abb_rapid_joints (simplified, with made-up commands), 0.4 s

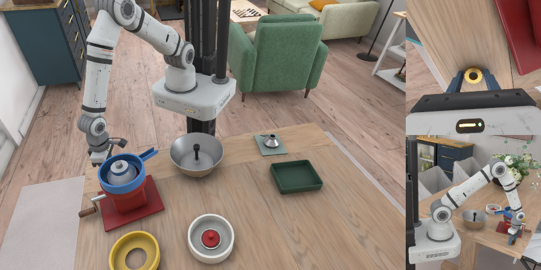R joints 3 45 108 0 28 -121, 570 -22 13, 0 0 -100, 88 48 0, 49. Torso joints 484. Base. Camera 972 600 756, -67 -35 -66, -47 88 0
MoveAbsJ [2.6,44.5,108.1,0.2,27.5,-121.4], v10, fine, tool0;
g_MoveTo 49.0;
Set_torso [484.5];
Set_base [0.0,0.0,0.0];

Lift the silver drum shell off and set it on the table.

MoveAbsJ [2.5,43.0,108.4,0.1,28.8,-121.4], v30, fine, tool0;
g_MoveTo 55.2;
